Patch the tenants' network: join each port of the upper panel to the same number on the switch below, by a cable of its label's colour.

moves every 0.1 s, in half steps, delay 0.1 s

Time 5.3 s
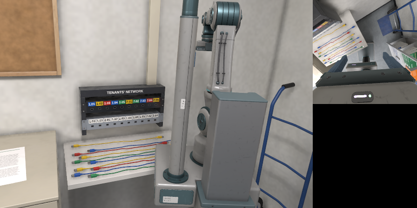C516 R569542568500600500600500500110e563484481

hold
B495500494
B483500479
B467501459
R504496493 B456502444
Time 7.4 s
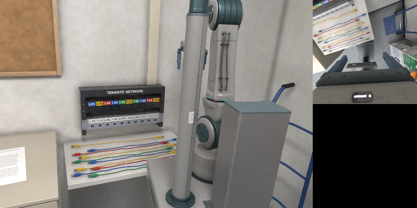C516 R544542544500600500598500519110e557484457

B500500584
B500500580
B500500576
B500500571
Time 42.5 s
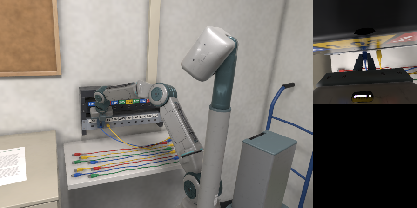C516 R432632566485591540593500536012e513563496

R498500507502500501500
R501500498
R503500497501500502500
R503500497500500500500
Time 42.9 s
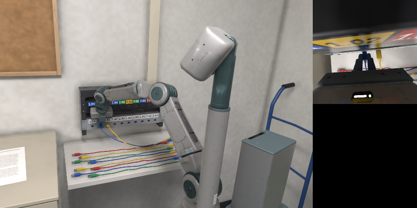C516 R432632567484590540593500536012e513562496

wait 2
R502500499
R502500501499500498510
R502500501499500498509
hold
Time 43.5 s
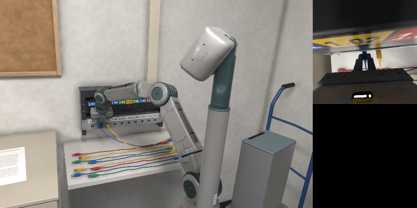C516 R432632567484590540593500537021e514562496

R499500498
R499496496
R501482487500498500500
R498468478500494500500
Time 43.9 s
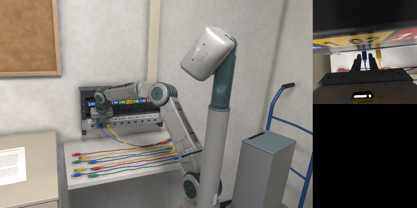C516 R432632566485590540593500537021e513562496

R486464465500474500500
R472470454500454500500e527488501
R461482449500442500500
R452490447498438501500
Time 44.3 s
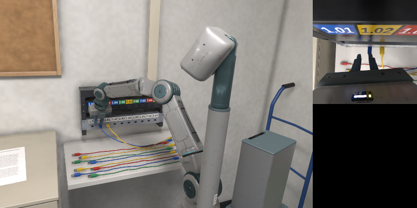C516 R429625559478590537585500552021e517559494

R447502444498434501500
R450512448501434502500
R453526453501434502500
R457540458500434500500
